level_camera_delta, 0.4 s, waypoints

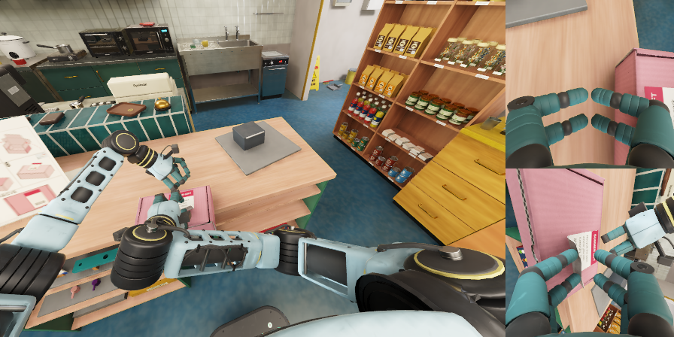R -213 403 252, -23 62 75, -19 -79 59, 20, tips 19 -23 130, 19 13 129, -19 13 129, -19 -21 130. L -234 458 403, 54 82 18, 30 0 -95, 2, tips 19 9 109, 19 -9 109, -19 -10 109, -19 10 109. Base. Head -20 45. Camera 1386, 0 71 71, 100 0 0

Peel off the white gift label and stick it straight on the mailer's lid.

R500500500500500500502t500500500i500502502m500502502r500498501 L478484470500507500501t500500500i500500500m500500500r500500500 B500500500
